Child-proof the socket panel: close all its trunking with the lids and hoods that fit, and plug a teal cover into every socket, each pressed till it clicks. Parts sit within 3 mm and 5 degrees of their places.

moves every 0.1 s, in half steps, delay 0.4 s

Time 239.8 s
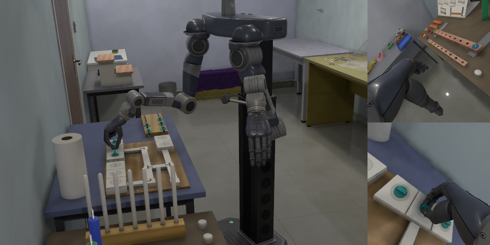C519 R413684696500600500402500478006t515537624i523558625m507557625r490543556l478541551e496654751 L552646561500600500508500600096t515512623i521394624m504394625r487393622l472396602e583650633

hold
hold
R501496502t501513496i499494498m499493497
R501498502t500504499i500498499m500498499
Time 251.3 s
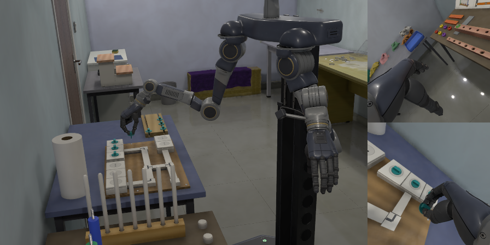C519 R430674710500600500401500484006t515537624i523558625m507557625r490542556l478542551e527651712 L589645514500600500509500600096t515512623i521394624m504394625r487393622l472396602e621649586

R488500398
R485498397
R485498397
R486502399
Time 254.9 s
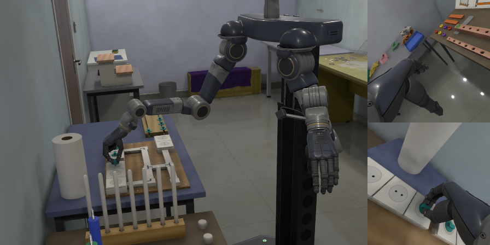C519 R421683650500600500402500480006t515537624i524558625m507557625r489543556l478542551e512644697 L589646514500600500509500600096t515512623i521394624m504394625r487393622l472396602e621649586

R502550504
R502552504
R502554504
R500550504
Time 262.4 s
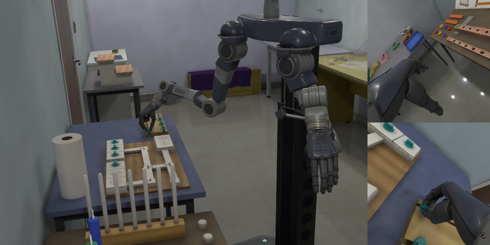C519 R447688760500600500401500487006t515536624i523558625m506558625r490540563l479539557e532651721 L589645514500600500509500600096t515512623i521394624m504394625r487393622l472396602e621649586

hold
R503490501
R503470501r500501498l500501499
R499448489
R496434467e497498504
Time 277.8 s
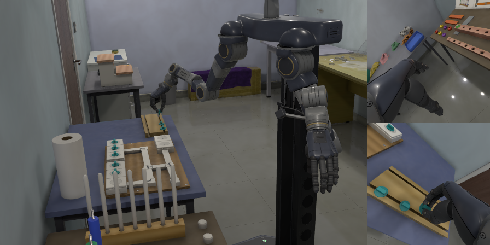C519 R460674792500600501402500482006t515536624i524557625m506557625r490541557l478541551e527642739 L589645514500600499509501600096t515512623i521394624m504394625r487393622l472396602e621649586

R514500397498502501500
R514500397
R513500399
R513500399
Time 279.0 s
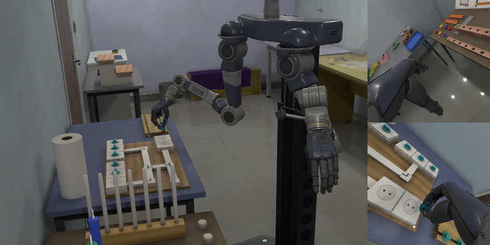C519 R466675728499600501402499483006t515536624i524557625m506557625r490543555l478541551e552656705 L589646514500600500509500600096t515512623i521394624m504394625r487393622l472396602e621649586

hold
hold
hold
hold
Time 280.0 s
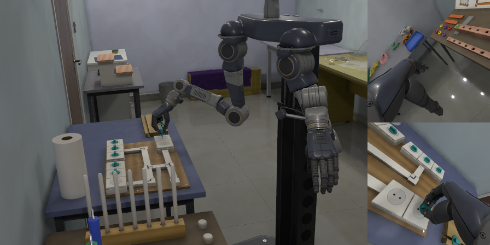C519 R466679723499600500402499483006t515536624i524557625m506557625r490543555l478541551e557656701 L589646514500600500509500600096t515512623i521394624m504394625r487393622l472396602e621649586

R504512498499494498500
R502512499
R503512501
R503510501
R501510502
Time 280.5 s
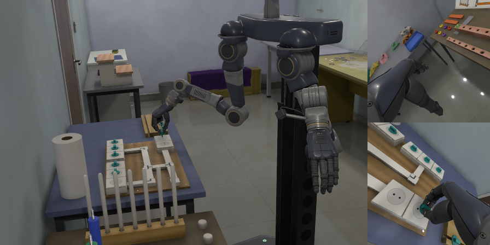C519 R467679723500600500402500481006t515536624i524557625m506557625r490543555l478541551e557656702 L589646514500600500509500600096t515512623i521394624m504394625r487393622l472396602e621649586

hold
hold
hold
R501512502
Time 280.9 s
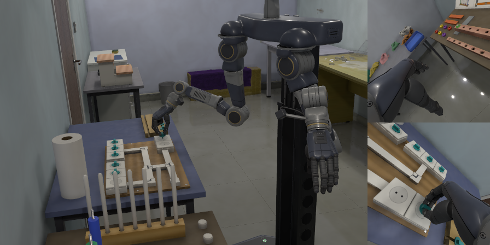C519 R467681723500600500402500480006t515536624i524557625m506557625r490543555l478541551e557656701 L589646514500600500509500600096t515512623i521394624m504394625r487393622l472396602e621649586

R501520502
R501524502
R501528502
R501534502
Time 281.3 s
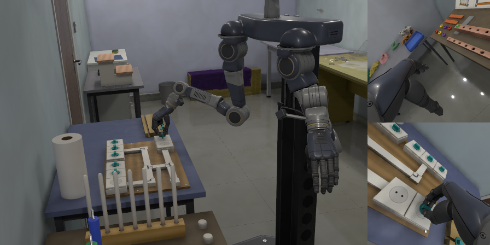C519 R467682723500600500402500480006t515536624i524557625m506557625r490543555l478541551e557656701 L589646514500600500509500600096t515512623i521394624m504394625r487393622l472396602e621649586

R501536502
R501538502
R501540502
hold
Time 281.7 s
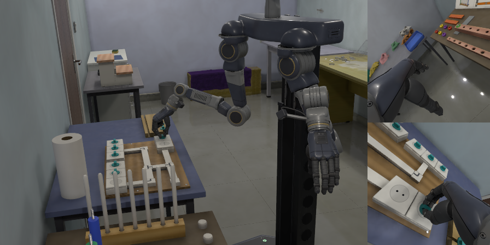C519 R467684723499600500402499480006t515535624i523557625m506556625r490543555l478541551e558656701 L590646513500600500509500600096t515512623i521394624m504394625r487393622l472396602e620649586

hold
R501528502
R503516501
R503504501
R503494501
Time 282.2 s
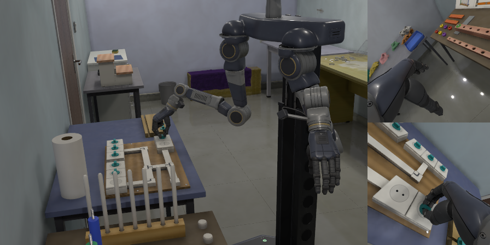C519 R467684723499600500402499480006t515535623i524557625m506557625r490543555l478541551e558656701 L590646513500600500509500600096t515512623i521394624m504394625r487393622l472396602e620649586

R503492501
hold
hold
R503496501t501512496i499494498m500494497
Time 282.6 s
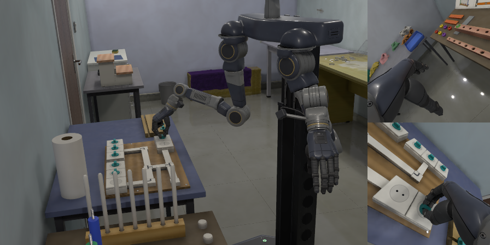C519 R467684723500600500402500480006t515535624i524557625m506556625r490543555l478541551e558657701 L589646514500600500509500600096t515512623i521394624m504394625r487393622l472396602e621650586

R501500502t500504499i500498499m500498499
R501498502t500499500i500501500m500501500
Rt500498500i500502500m500502500
R503496501t500497500i500503500m500503500
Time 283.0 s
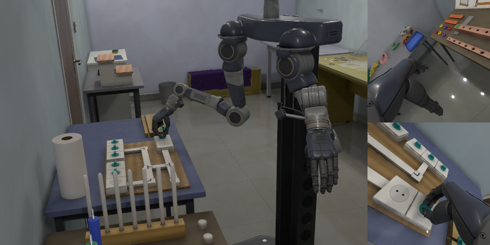C519 R467684723500600500402500480006t515536624i524557625m506557625r490543555l478541551e558656701 L589645514500600500509500600096t515512623i521394624m504394625r487393622l472396602e621649586

R503492501t500497500i500503500m500503500
R501480502t500498500i500503500m500504500r500499501l500500501
R501468511i500502500r500498504l500499503
R501476544t500499500i500502500l501497504
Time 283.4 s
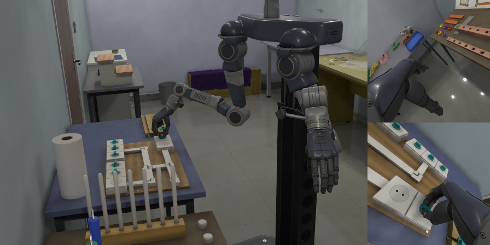C519 R467684723500600500402500480011t515533624i524559625m506559625r490543555l478541551e558656701 L589645514500600500509500600096t515512623i521394624m504394625r487393622l472396602e621649586

R498490580500502500500m500501500r500498506l501498505
R496498599r500500504l500499503
R495500604500502500500r500500503l500500502
R496500605500504500500r500500502l500500502e458492548
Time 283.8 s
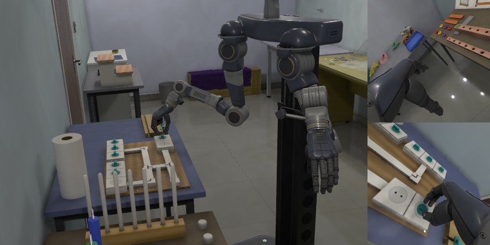C519 R467680723500600500402500480016t515531624i524562625m506562625r490542557l478541552e556656702 L589646514500600500509500600096t515512623i521394624m504394625r487393622l472396602e621649586

R497500603r500500502
R499500598r500500502l501500502
R498502585500502500500r500500502l501500502
R499510555
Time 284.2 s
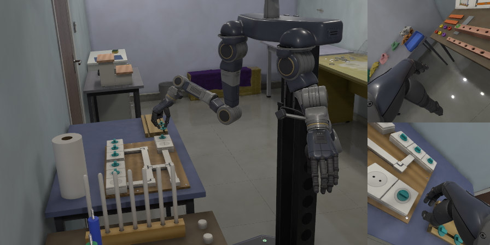C519 R466678743500600500402500481018t515530624i524563625m506563625r490541562l478539556e547656708 L589645514500600500509500600096t515512623i521394624m504394625r487393622l472396602e621649586

R502516528r500499501l500500501
R502510508
R501502502
hold
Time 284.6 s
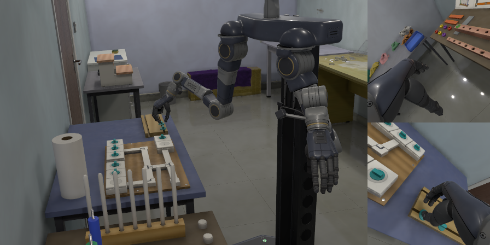C519 R465679766500600499401500483018t515530624i524563625m506563625r490541565l479539559e538653721 L589645514500600500509500600096t515512623i521394624m504394625r487393622l472396602e621649586

hold
hold
hold
R502512499
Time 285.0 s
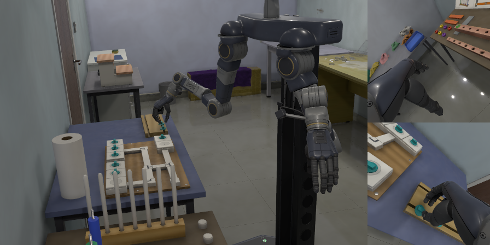C519 R465681767500600500401500483018t515530624i524563625m506563625r490540566l479539560e538653721 L589645514500600500509500600096t515512623i521394624m504394625r487393622l472396602e621649586

R502524499501498502500
R503528501
R501526502
R503520501
R502512499
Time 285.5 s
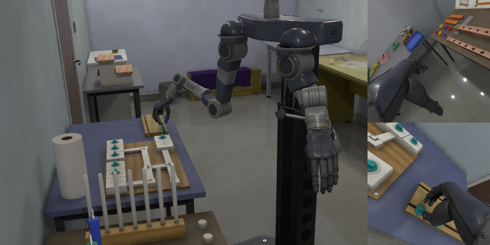C519 R465684767500600500401500483018t515530624i524563625m506563625r490540566l479539560e538653720 L589645514500600500509500600096t515512623i521394624m504394625r487393622l472396602e621649586

hold
R500502500
hold
R503500501
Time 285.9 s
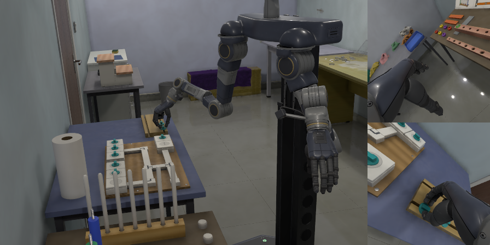C519 R465688767500600500402500483018t515530624i524563625m506563625r490540566l479539560e539653719 L589645514500600500509500600096t515512623i521394624m504394625r487393622l472396602e621649586

hold
hold
Rm500501501
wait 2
Rt500504500i500496500m500495500
R502502499
Ri500496500m500495500
Rt500499500i500495500m500495500
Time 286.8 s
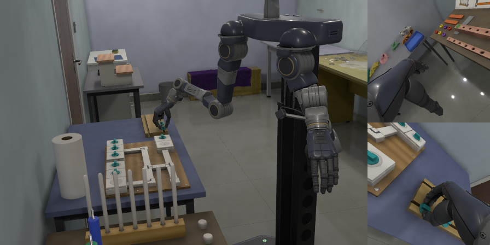C519 R465688767500600500402500483018t515530624i524563625m506563625r490540566l479539560e539653719 L589645514500600500509500600096t515512623i521394624m504394625r487393622l472396602e620649586

Rt501500500i499500500m500501500
R503502501t501506499i499498499m500498499r500500499l500500499
Rt501508498i499498499r500501498l500501498
Rr500500497
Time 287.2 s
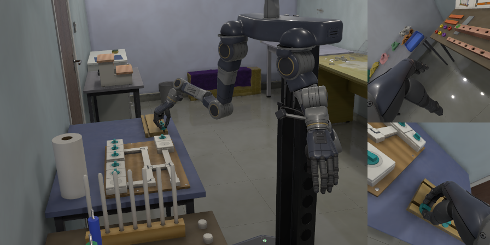C519 R465688767499600500402499483012t515533624i524560625m506559625r490540566l479539560e539653719 L589645514500600500509500600096t515512623i521394624m504394625r487393622l472396602e620649586

Rr500500497l501501498
Rt501507498i500497499m500496498r500500497l501500498
Rt501508498i500496499m500495498l500500498
Rt501509498r500501498l500500498
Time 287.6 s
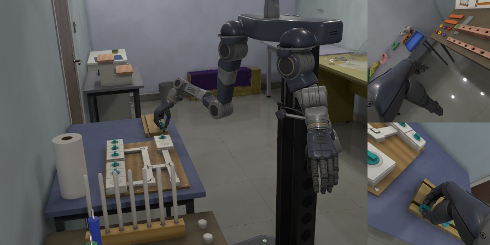C519 R465688767500600500402500483009t515534624i523559625m506558625r490540564l478539558e539653719 L589646514500600500509500600096t515512623i521394624m504394625r487393622l472396602e620649586

hold
Rt501511496i499495498m499494497r500501498l500501498
Rt501512496i499494498m499493497r499501498l500501498
Rt501514496i499493498m499492497r499501498l500501498
hold
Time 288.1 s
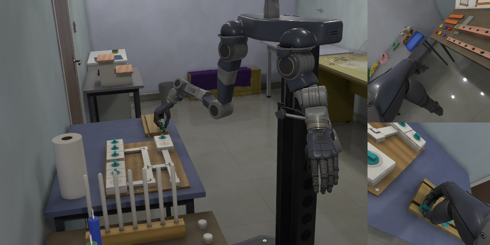C519 R465688767500600500402500483007t515536624i524558625m507557625r490541560l479540555e539653719 L589645514500600500509500600096t515512623i521394624m504394625r487393622l472396602e620649586

Rt501516494i498492497m499492496r500501498l500501498
R501492502
R501472502
R501448488
R505434463
R507444435
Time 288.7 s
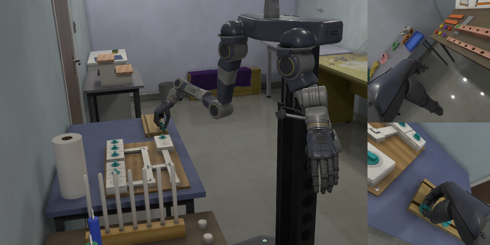C519 R465688767500600500402500483006t515536624i523557625m506557625r490543557l478542552e539653719 L589646514500600500509500600096t515512623i521394624m504394625r487393622l472396602e620649586

R510466412
R510486398
R511496396
R511498396
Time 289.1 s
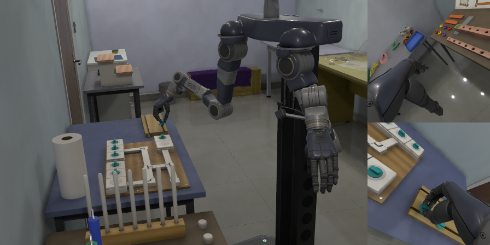C519 R466677762499600501402500483006t515536624i523557625m505556625r490543557l478542551e539653719 L589645514500600499509500600096t515512623i521394624m504394625r487393622l472396602e621649586

R511500396
R511500396
R511500396
R510502398
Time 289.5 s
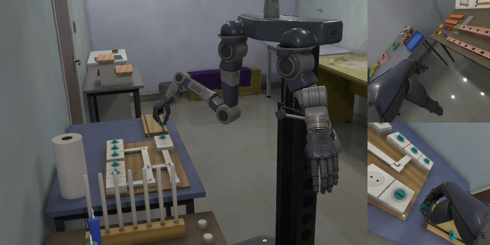C519 R468674737500600501402500483006t515536624i523557625m505556625r490543557l478542551e550656706 L589645514500600500509500600096t515512623i521394624m504394625r487393622l472396602e620649586

R509508405
R508516428
R505524463
R503522488
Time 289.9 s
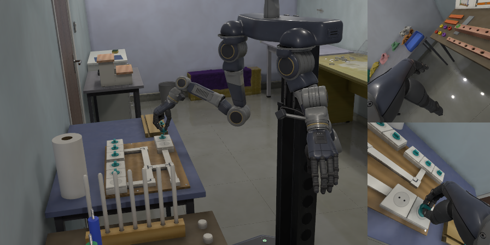C519 R469674713500600501402500483006t515536624i523557625m505556625r490543557l478542551e561656700 L589646514500600500509500600096t515512623i521394624m504394625r487393622l472396602e620649586

hold
R501502502
hold
hold
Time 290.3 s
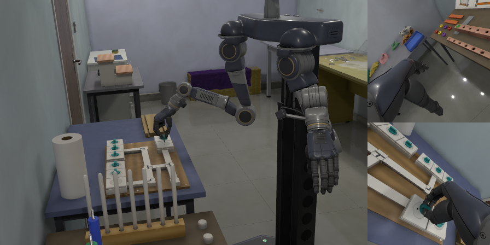C519 R470678703500600501402500483006t515536624i523557625m505556625r490543557l478542551e566655698 L589646513500600500509500600096t515512623i521394624m504394625r487393622l472396602e620649586

R502500504500502500500t500515495r500501499
R502500504500500500500
R501504502500494500500
R501508502499488498500
R502510504
R502510504
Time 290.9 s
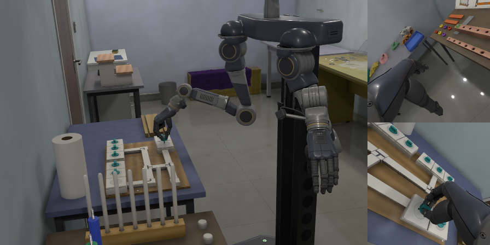C519 R470679703500600500401500483006t515536624i523557625m505557625r490543556l478542551e567655698 L589646514500600500509500600096t515512623i521394624m504394625r487393622l472396602e620649586

R501510502
R501510502
R501508502
hold
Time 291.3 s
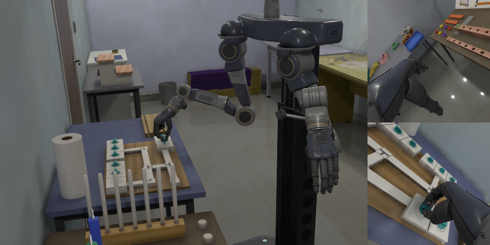C519 R470681703500600500403500478006t514536624i523557625m505556625r490543556l478542551e566655698 L589646514500600500509500600096t515512623i521394624m504394625r487393622l472396602e621649586

hold
hold
R501512502
R501520502
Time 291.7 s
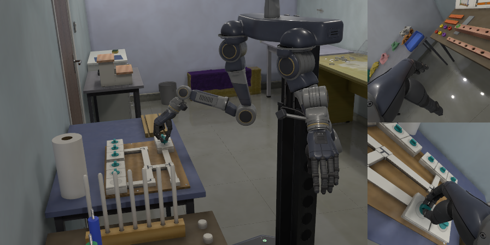C519 R470682703500600500403500478006t514535624i523557625m505556624r490543556l478542551e566655698 L589646513500600500509500600096t515512623i521394624m504394625r487393622l472396602e620649586

R502522504
R502528504
R502534504
R502536504t502516494m500493497
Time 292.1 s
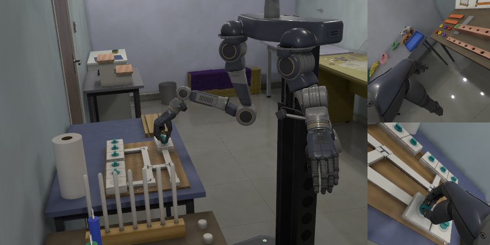C519 R470683703500600500403500478006t514535624i523557625m505556624r490543556l478542551e566655698 L589646513500600500509500600096t515512623i521394624m504394625r487393622l472396602e620649586

R501540502
hold
R501540502
hold
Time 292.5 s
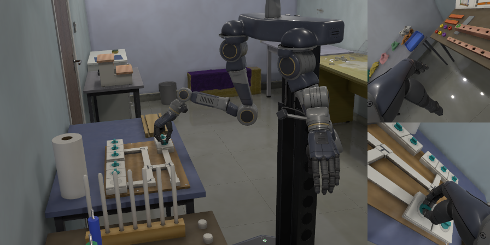C519 R470684703499600500402499478006t514536624i523557625m505557625r490543556l478542551e567655698 L590646513500600500509500600096t515512623i521394624m504394625r487393622l472396602e620649586

R501528502
R501516502
R501504502
R503496501
R503494501
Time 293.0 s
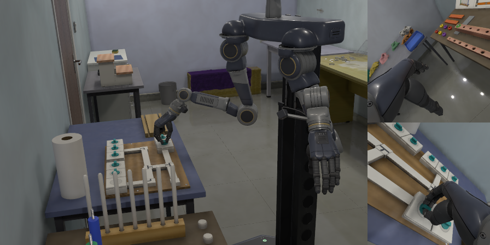C519 R470684703499600500403499478006t515535623i523557625m506556625r490543556l478542551e567655698 L590646514500600500509500600096t515512623i521394624m504394625r487393622l472396602e620649586

hold
hold
R501498502t501508498i500496499m500496499
R501500502t500499500i500499500m500499500
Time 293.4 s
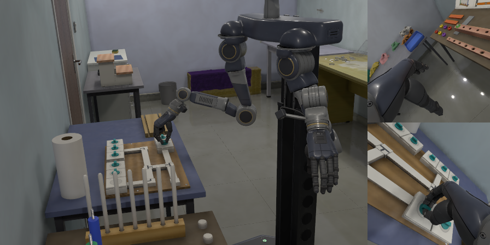C519 R470684703501600500403501478006t515536623i523557625m506556625r490543556l478542551e567655698 L589646514500600500509500600096t515512623i521394624m504394625r487393622l472396602e621649586

Rt500499500i500502500m500501500
R503498501t500498500i500503500m500503500
Rt500498500i500503500m500503500
R501494502
R500478504i500502500m500503500r500498502l500499502
R500464513t500499500i500502500m500503500r500499503
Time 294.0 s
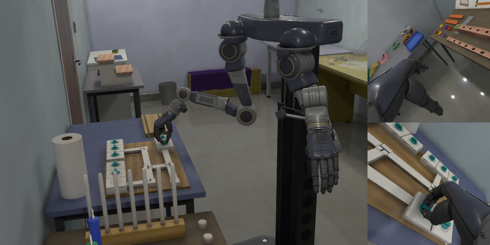C519 R470684703500600500403500478010t515533624i523559625m506558625r490543556l478542551e567655698 L589645514500600500509500600096t515512623i521394624m504394625r487393622l472396602e621649586

R497474550t500498500r500498507l501498505
R492490587500502500500m500502500r500500504l500499504
R490500606i500501500r500499503l500500503
R489502609500502500500r500500502l500500502
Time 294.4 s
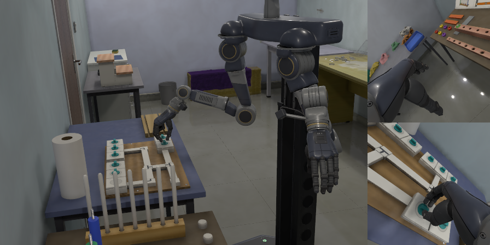C519 R470680704500600500403500478015t515532624i524562625m506562625r490542558l478541553e565655699 L589646514500600500509500600096t515512623i521394624m504394625r487393622l472396602e621649586

R490500611500502500500
R490498611500504500500r500500502
R489498609r500500502l501500501e449496548
R489500609500502500500
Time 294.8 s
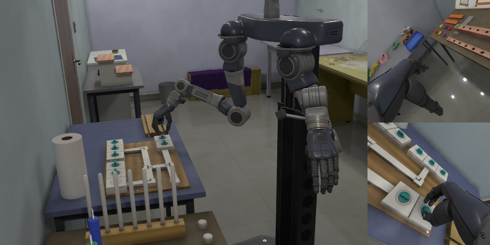C519 R468679722500600500402500479018t515530624i524563625m506564625r490541562l478540557e559656700 L589646514500600500509500600096t515512623i521394624m504394625r487393622l472396602e621649586

R490500611500502500500r500499501
R489500609501504502500r500499501l500499501
R491500608
R490498606
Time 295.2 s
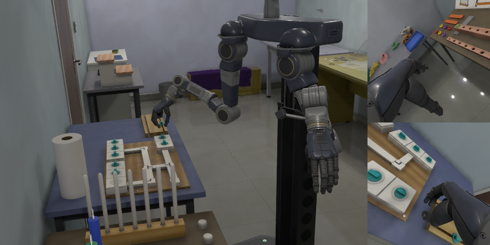C519 R466678746501600500402500481019t515530624i524564625m506564625r490541565l478540558e547656708 L589646514500600500509500600096t515512623i521394624m504394625r487393622l472396602e621649586

R490500602502502499500
R493502594502504499500
R496508563
R497514532
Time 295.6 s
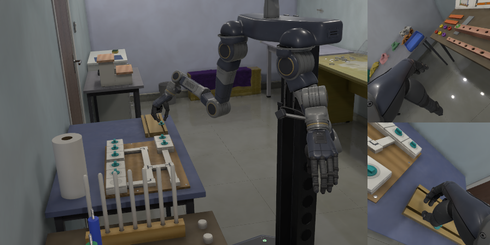C519 R463679773500600500402500483019t515530624i524564625m506564625r490540566l478539559e534651725 L589645514500600500509500600096t515512623i521394624m504394625r487393622l472396602e621649586

R501512511
hold
R502498499
hold
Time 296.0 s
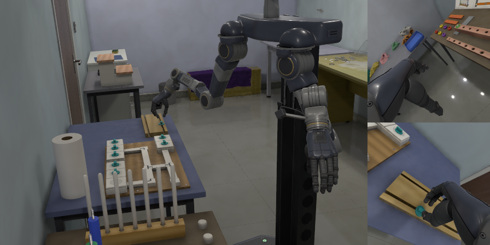C519 R462680787501600500401501484019t515530624i524564625m506564625r490540566l478539559e530646733 L589645514500600500509500600096t515512623i521394624m504394625r487393622l472396602e621649586

hold
hold
hold
R501498497
hold
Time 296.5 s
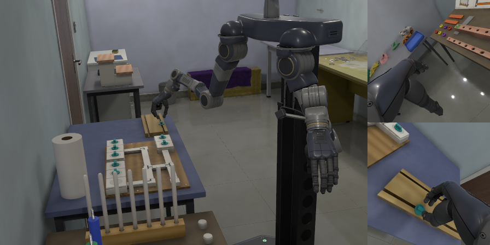C519 R462681787501600500401501484019t515530624i524564625m506564625r490540566l478539559e529646734 L589645514500600500509500600096t515512623i521394624m504394625r487393622l472396602e621649586

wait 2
R503512501498498501500
R503524501
R503528501501498502500
R502528499501498502500
